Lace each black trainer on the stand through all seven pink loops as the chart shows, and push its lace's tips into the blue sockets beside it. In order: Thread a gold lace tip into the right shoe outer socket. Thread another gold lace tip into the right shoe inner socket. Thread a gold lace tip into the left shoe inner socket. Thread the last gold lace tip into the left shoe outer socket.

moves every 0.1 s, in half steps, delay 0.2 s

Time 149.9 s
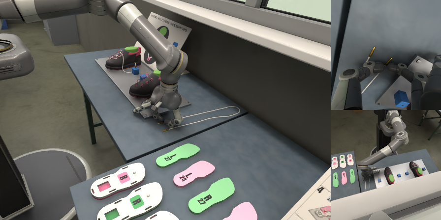C536 R511633413499599511415494553003t500486658i530624657m500512660r470624657e442532467

R500500500t500504500m500495500
Rt500499500m500499499
R500496502t500503498i500498502m500494496r500499501
R500488502500498500500t500506497i500494505m500489494r500495504
R494476496500494500500t500508496i500493506m500487493r500491508
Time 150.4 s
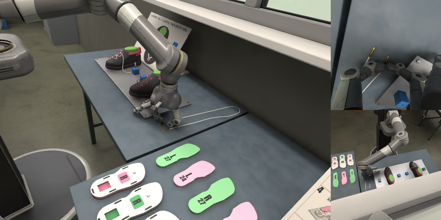C536 R511633413499599511415494553000t500487658i530624657m500508660r470624657e442532467

R487470493500488500500i500492506
R485472491500484498500i500492506r500492506
R485478491500486498500i500492506r500492506
R492488495500492500500i500492505r500492505
Rt500508495i500492505r500492505
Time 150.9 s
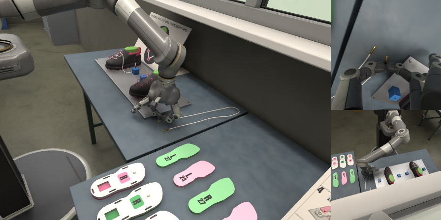C536 R508626411499599510410495544000t500488658i530613666m500508661r470613667e440525468

Ri500492505r500495503
Ri500492505r500494503
R498498500500498500500
R494494500500486498500r500495503
R486488501498472498500r500495503e491484509
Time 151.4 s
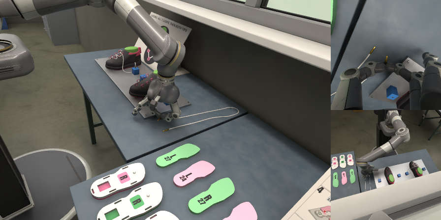C536 R508625411499599510409495542000t500488658i530601674m500508661r470602673e440525467

R476478504496448496500e483466513
R468468506496428494500r500498501e473444514
R462462507494418494500
R460462505494412494500
R461464509494412496500
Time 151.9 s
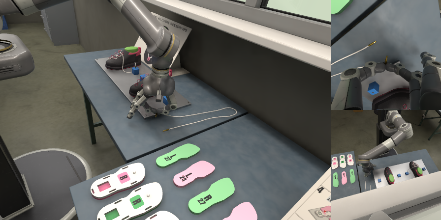C536 R501619412499600506401500488000t500488658i530600675m500508661r470598675e434513470

R459468511496412496500
R455474519502412496500
R452482524508414493500
R452488529511414491500
R450490534513414489500
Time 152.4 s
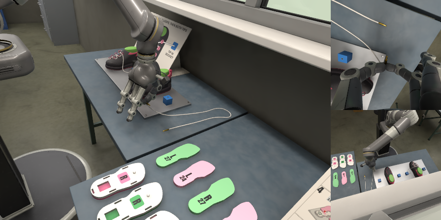C536 R489611416502600506445506417000t500488658i530600675m500508661r470598675e422491466

R450492536513414487500
R450492534513416483500
R448492534513416481500
R448492536513416479500
R448492536510416475500e462462451
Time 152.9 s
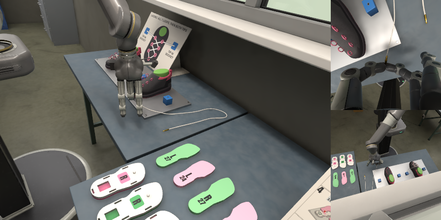C536 R475609426506598521526518405000t500488658i530600675m500508661r470598675e411473451

R450492536510418473500
R450492534510420471500
R452494531508422469500
R458494531506428468500
R464494529506432466500
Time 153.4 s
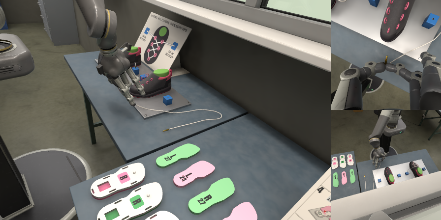C536 R461607436510593535589507456000t500488658i530600675m500508661r470598675e400463437

R481496519501438464500
R505498510497448460500
R519500507495454458500
R526500502491462461500
R534500496489468461500
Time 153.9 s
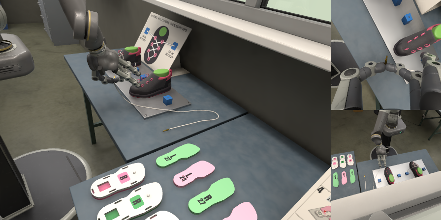C536 R458606441521588543595471510000t500488658i530600675m500508661r470598675e395461430

R538502495487470461500
R538504497485472461500
R540504501481474463500
R540506503479476465500
R541508507478480470500
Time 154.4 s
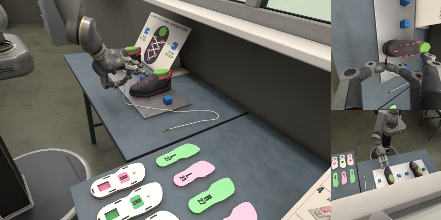C536 R469606441540582540572444542000t500488658i530600675m500508661r470598675e398462427

R537510513478488479500
R531510516479494485500
R529512518479496487500e512510553
R525514516481498489500e513514573
R517512513485500493500e510516580
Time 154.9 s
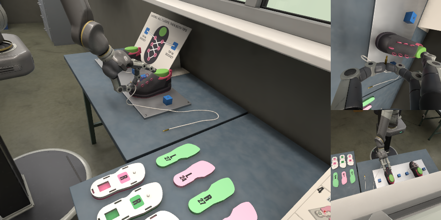C536 R479609444551580530554442561000t500488658i530600675m500508661r470598675e402465434

R513506509490500495500e504516584
R513504509492500495500e500518580
R513506511490500497500e499520570
R513508509490500497500e499520564
R511506507492500495500e498520556
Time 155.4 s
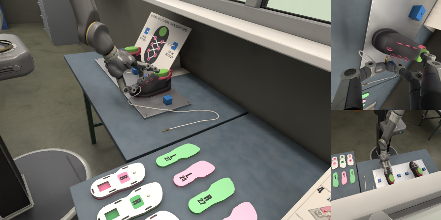C536 R483612447555581522551447567000t500488658i530600675m500508661r470598675e403469454

R507506508494500494500e497518546
R502506506496500498500e498512534
Re499506518
R500500502498500498500
hold
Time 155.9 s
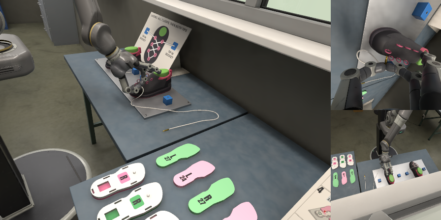C536 R485613448557580518550449570000t500488658i530600675m500508661r470598675e403473465

R500500500500500500500
hold
hold
hold
R496504504510498495500e510520527
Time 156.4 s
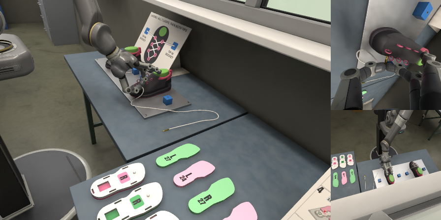C536 R485613448557580517550449570000t500488658i530600675m500508661r470598675e403473465

R492506507520496493500e518546559
R489504511516496495500e512542555
R487502513508498497500e502522534
R487502511506500500500e499506512
R489502513508500503500e500498496
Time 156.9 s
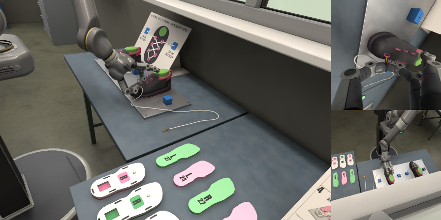C536 R483614450560576527546440566000t500488658i530600675m500508661r470598675e405481475

R493500511508500505500
R494500506506500506500
R496500504
hold
hold
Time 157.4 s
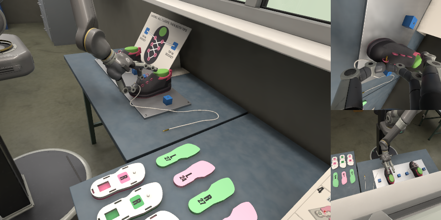C536 R481614453557576531548438562000t500488658i530600675m500508661r470598675e405480474

hold
Rt500506496i500502498m500489493r500502499
Rt500501497i500512493m500497496r500512493
R498498500t500495500i500520487m500506499r500516490
R498496498t500493500i500520486m500509499r500522485
R496492498496500502500i500513489m500509501r500517487
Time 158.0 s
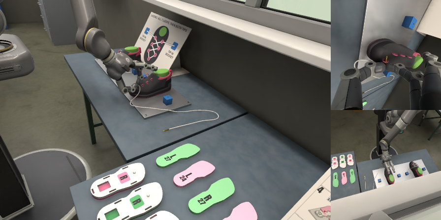C536 R480614453557576531548438562000t500487657i530611668m500509659r470607670e405480474

R492490501492500507500t500496500i500506495
R488490505501508518500i500505496m500502501e479464463
R488490507510516531500r500504496e486458439
R492492507515522535500e492466444
R493502513515526535500i500503497
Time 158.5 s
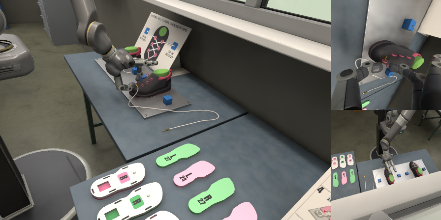C536 R478612454548583529560445558013t500481658i530622659m500517660r470622660e400473467

R493510517512526533500r500504496
R497518514510520525500
R501522512505514516500i500504497
R503518508503506508500
R500508504i500502498
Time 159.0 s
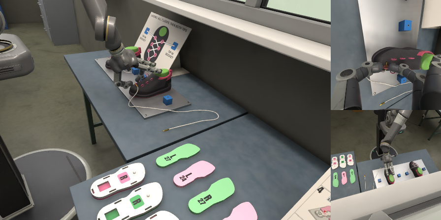C536 R477615457532590529583459538013t500481658i530623659m500517660r470622660e403473465

R500502498
hold
hold
R504500502t500504501m500495500r500503497
R506500504
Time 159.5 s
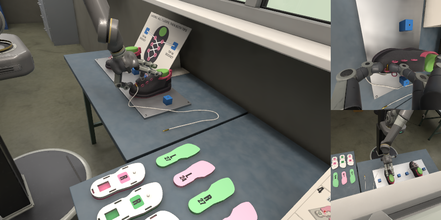C536 R476616457531590530583459538013t500481657i530625657m500517660r470622660e404474465

R506500504m500494500
Rt500503500m500500499
Rt500503500
R500502502t500503500
R496500504505500488500t500503501m500501500
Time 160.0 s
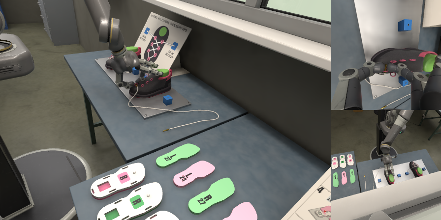C536 R477616458531590530583459538004t500486657i530625657m500513660r470621660e404474465

R490500507512498475500t500503501
R484500505514496469500t500503501e506508506
R483498509512494467500t500500499m500497499e509524535
R483500511498486474500t500502498i500495505m500493497r500501499e501524544
R484508505475474490500t500504496i500493506m500489494r500497503e479506538
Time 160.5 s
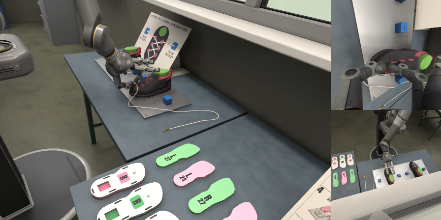C536 R475616459548579538571440535001t500490658i530625657m500514660r470621661e405476467

R486514505458466507500t500501501i500501499m500499501r500504496e463498537
R488514507455462515500m500498502e464494529
R488512507457464519500m500498502e475492514
R492510503463468519500t500500499m500499500
R496508500471474516500t500502499i500496504m500497498r500496503
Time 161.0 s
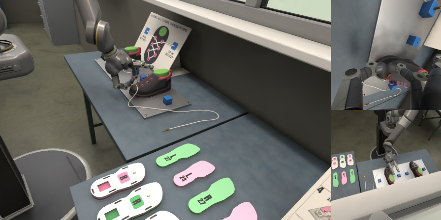C536 R471619461533591523556461573000t500490658i530624657m500510660r470623658e398476475

R498506500483486509500i500493506r500494505
Ri500493506r500494505
Ri500495504r500495504
Rt500502499i500496503r500494504
Ri500496503r500494504
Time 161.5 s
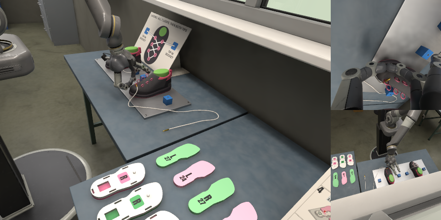C536 R470620460524596514549476584000t500490658i530618663m500510660r470618662e397477478

R498500502r500496503
R498498500t500498499i500502498m500501499r500503499
R498498500t500493500i500508494m500505500r500509493
R498498500t500491500i500510492m500507500r500511492
R500496500498496500500
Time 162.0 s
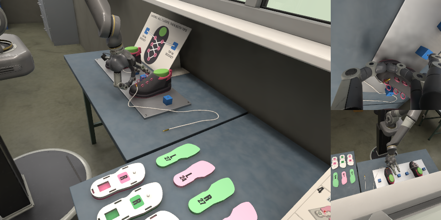C536 R470620461524596514549476584000t500488657i530617663m500511659r470618663e397477478

R506492498496492500500r500505496
R512490495492488499500r500504496
R518490493490484499500r500502498
R518494495492484499500
R514498495494490500500
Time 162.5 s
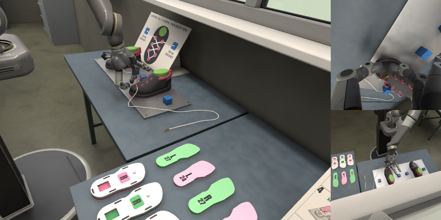C536 R472618460524597511540480589012t500481658i530624657m500517660r470624658e396477479

R508502497
R502502500
hold
hold
R498496500505506488500t500499501
R496490500510512477500
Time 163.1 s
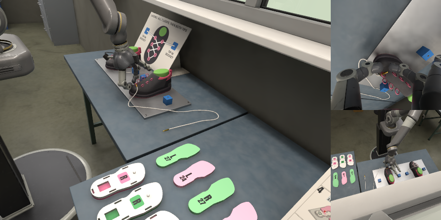C536 R474618459523597509536483592012t500481657i530624657m500517660r470624657e397478479

R496486496514522477500e482474473
R496486496515528481500e477494510
R498488496515530481500e471512544
R508488493519548485500e470524556
R518490493525566490500e477518540
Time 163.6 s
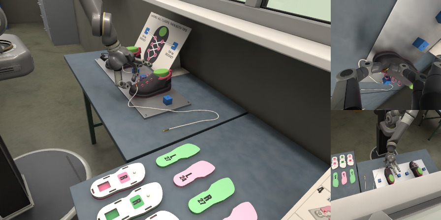C536 R473615459542590513548466581013t500481658i530624657m500517660r470625657e391474478

R516496497522560494500e485508521
R512500499512542497500e493504513
R508506503500524502500e498502504
R506510506492510505500e504498496
R506508506490502505500e505496492
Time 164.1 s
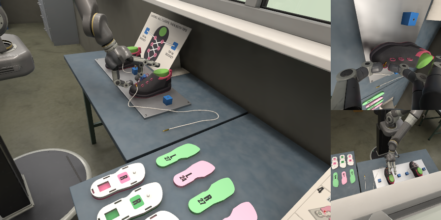C536 R477613457552585505576451543013t500481658i530624657m500517660r470625657e388476483

R504506504492500505500
hold
hold
hold
R500502500t500505500m500496501
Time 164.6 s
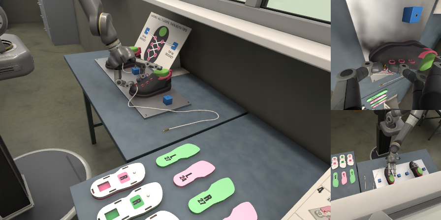C536 R478615458549587498579456544013t500481658i530624657m500517659r470625657e389476482

R500506500
Rt500505500m500496501
Rt500504500m500495500
Rt500503500m500494499
R498502502t500503500m500494499
R494500504503498492500t500503500m500495499
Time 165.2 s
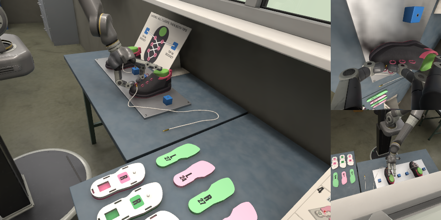C536 R478616458549587498579457544003t500486657i530624657m500513661r470625657e390476482

R490496507509494481500t500503500
R489492511508486475500t500500499m500496498r500499501
R487492513504478478500t500503498i500497503m500493496r500494505
R487502509492470497500t500506496i500493506m500489494r500493506
R484514503481462519500t500507496i500491508m500489494r500492506e523470460
